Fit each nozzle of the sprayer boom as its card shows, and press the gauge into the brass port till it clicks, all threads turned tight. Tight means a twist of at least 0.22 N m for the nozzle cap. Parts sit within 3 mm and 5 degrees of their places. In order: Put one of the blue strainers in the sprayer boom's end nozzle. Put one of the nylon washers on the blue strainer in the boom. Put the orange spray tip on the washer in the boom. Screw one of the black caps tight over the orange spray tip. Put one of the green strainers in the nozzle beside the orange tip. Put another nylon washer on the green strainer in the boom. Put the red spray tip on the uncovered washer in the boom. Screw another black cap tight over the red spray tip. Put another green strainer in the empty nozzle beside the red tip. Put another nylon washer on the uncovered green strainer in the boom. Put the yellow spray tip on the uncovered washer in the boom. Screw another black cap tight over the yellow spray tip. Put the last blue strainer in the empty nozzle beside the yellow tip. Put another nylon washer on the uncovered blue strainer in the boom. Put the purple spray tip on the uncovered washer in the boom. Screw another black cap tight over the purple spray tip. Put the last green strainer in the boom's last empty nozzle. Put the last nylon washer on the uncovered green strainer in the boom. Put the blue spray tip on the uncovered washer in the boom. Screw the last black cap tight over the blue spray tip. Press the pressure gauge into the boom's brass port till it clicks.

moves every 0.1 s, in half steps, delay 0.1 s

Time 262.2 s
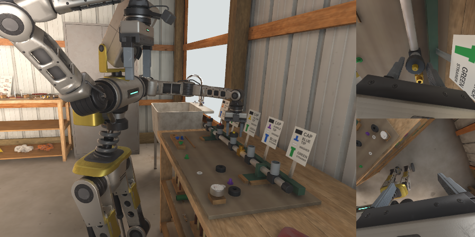C513 R474508404500600500480500402110e407474390 L575592549500600500600500504057e513534586

L500500500500400500500
L500500500500436500500
L500500500502476499500
hold
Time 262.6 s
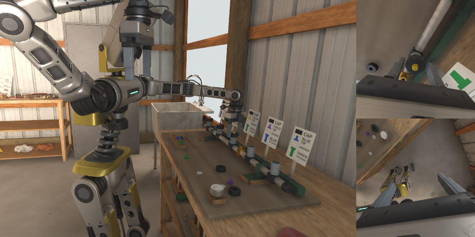C513 R474508404500600500480500402110e407474390 L575592549500600500587500550057e513535586

hold
L500500500500500500482
hold
hold
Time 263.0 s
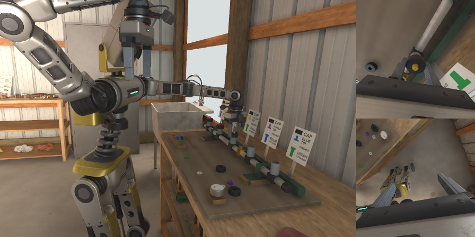C513 R474508404500600500480500402110e407474390 L575592548500600500587500550045e513535586

hold
L501500502500508500500
L501500502500546500490e500494500
L501500502500584500500
L501500502500602500500
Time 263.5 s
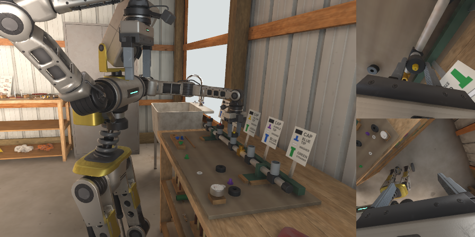C513 R474508404500600500480500402110e407474389 L575592548500600500596500529045e513534586

L501500502500606500500
L501500502500608500500e503492500
L501500502500608500500
L501500502500608500500
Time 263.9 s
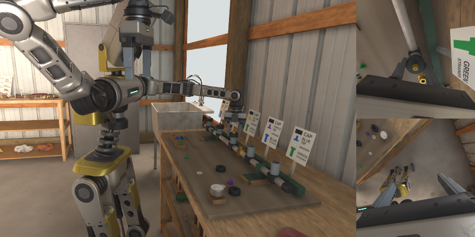C513 R474509404500600500480500402110e407475390 L575592548500600500588500453045e513534586

L501500502500608500500
L501500502500608500500
L503498500500608500500e504498495
L503498500500608500500
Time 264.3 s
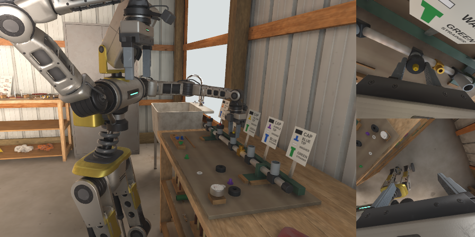C513 R474508404500600500480500402110e407474390 L575592549500600500528500404045e513534586

L503498500500606500500
L503498500500606500500e502496499
L503498500500608500500
L503498500500608500500
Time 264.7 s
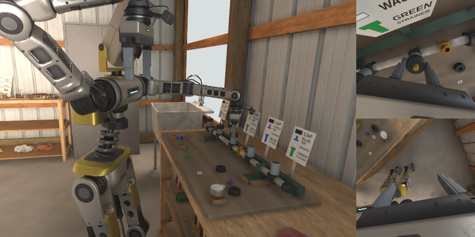C513 R474508404500600500480500402110e407475390 L575592549500600500451500413045e513533586

L503498500500608500500
L503498500500608500500e500492500
L502498499500608500500
L502498499500608500500
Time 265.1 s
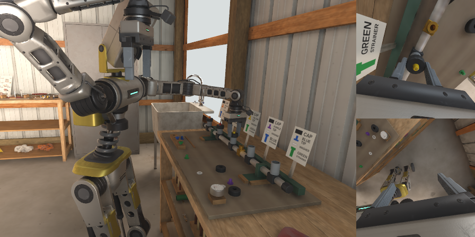C513 R474508404500600500480500402110e407475390 L575592549500600500403500474045e513533586

L502498499500608500500
L502498499500606500500
L502498499500606500500e499494498
Re498494497 L500498500500608500500
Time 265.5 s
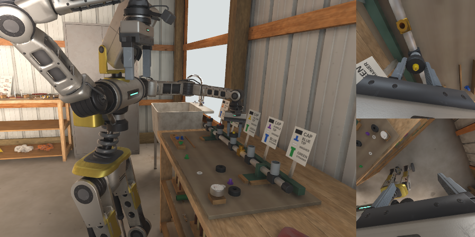C513 R474508404500600500480500402110e407474390 L575592549500600500414500550045e513533586

L500498500500608500500e500496500
L500496500500608500500
L500496500500608500500
L500496500500608500500
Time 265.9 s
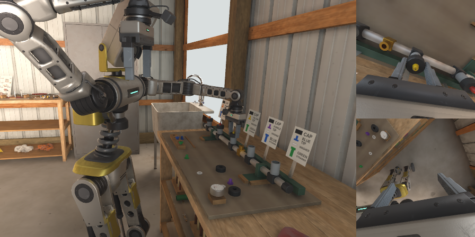C513 R475508404500600500480500402110e407474390 L575592549500600500476500597045e513533586

L500496500500600500500e502496499
L500496500500564500500
hold
L500496500500504500500
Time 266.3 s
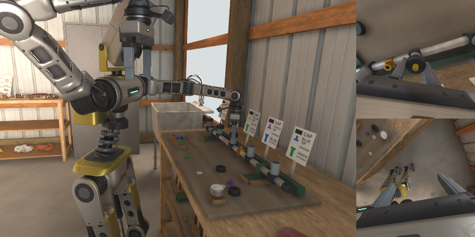C513 R474508404500600500480500402110e407474389 L575592549500600500533500594045e513533586

hold
hold
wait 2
L500496500500456500512
L500496500500412500500
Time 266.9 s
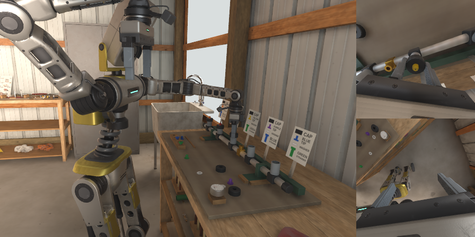C513 R474508404500600500480500402110e407474389 L575592549500600500522500598054e513533586

L500498500500394500500
L498504501500392500500
L500502500500392500500e498500501
L500500500500392500500
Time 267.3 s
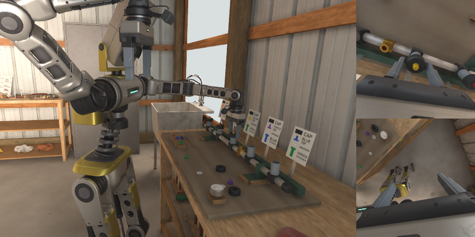C513 R474508404500600500480500402110e407474389 L575592549500600500446500584057e513534586

L500500500500394500500
L498502501500394500500e502500499
L500502500500392500500
L500500500500392500500
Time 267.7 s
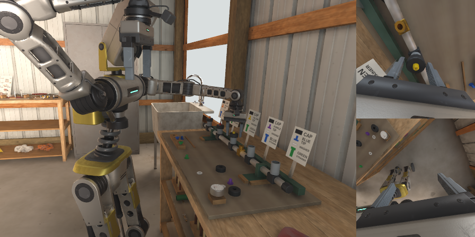C513 R474508404500600500480500402110e407473389 L575592549500600500402500520057e513534586

L500500500498392501500e502500499
L500500500500392500500
L500500500500392500500
L500500500500394500500
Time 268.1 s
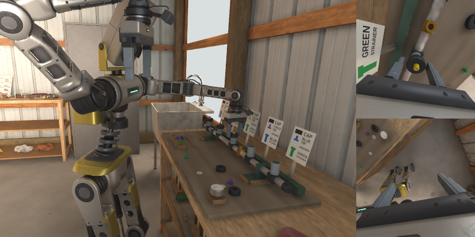C513 R474508404500600500480500402110e407473389 L575592549500600500417500444057e513534585

L500500500500394500500e502498499
L500500500500392500500
L500498500500392500500
L500500500500394500500
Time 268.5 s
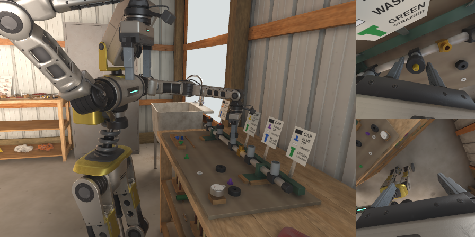C513 R474508404500600500480500402110e407473389 L575592549500600500482500402057e513535585

L500500500500394500500e502500499
L500500500500392500500
L500500500500392500500
L498502501500392500500e498496504
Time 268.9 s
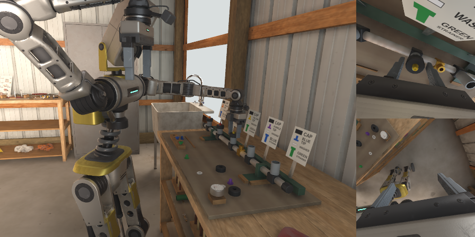C513 R474508404500600500480500402110e407474389 L575592549500600500557500418057e513535585

L500500500500392500500
L500498500500392500500
L500498500500394500500
L500502500500394500500
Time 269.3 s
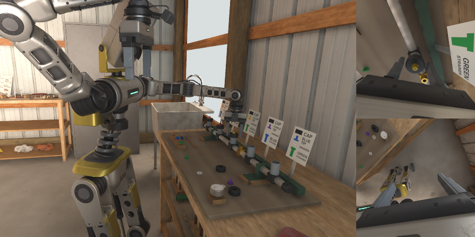C513 R474508404500600500480500402110e407474390 L575592549500600500599500484057e513535585

L500500500499392498500
L500500500500400500500e498496501
L500500500500436500500
hold
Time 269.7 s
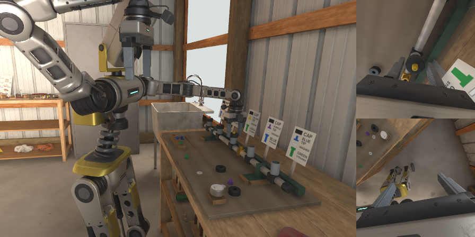C513 R474508404500600500480500402110e407474389 L575591549500600500588500548057e513535586

hold
hold
L500500500500500500482
hold
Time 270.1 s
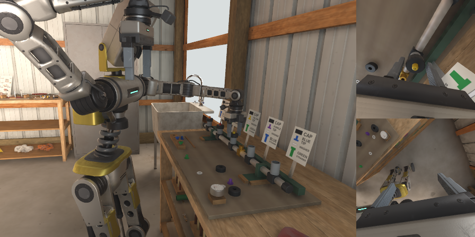C513 R474508404500600500480500402110e407474389 L575592548500600500587500549045e513535586

L501500502
hold
L501500502500508500492
L501500502500544500500
L501500502500584500500
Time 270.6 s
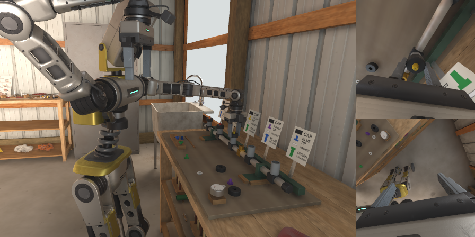C513 R474508404500600500480500402110e407474389 L575592548500600500590500544045e513535586

L501500502500604500500
L501500502500608500500
L501500502500608500500e500494500
L501500502500610500500
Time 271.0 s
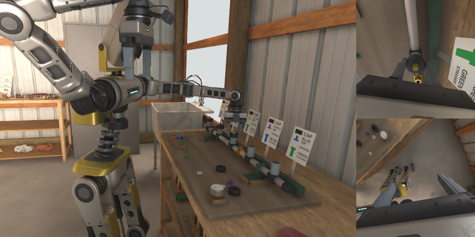C513 R474508404500600500480500402110e407474389 L575592548500600500596500472045e513535586

L501498502500610500500
L501498502500608500500
L503498500500608500500
L503498500500608500500e500492500
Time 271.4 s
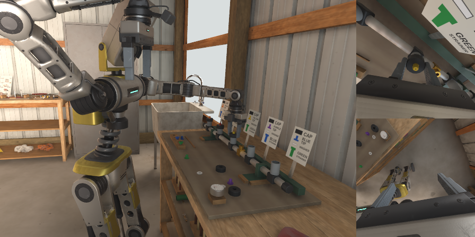C513 R474508404500600500480500402110e407474389 L575592548500600500547500412045e513535585

L503498500499608498500
L503498500500608500500
L503498500500610500500
L503498500500610500500
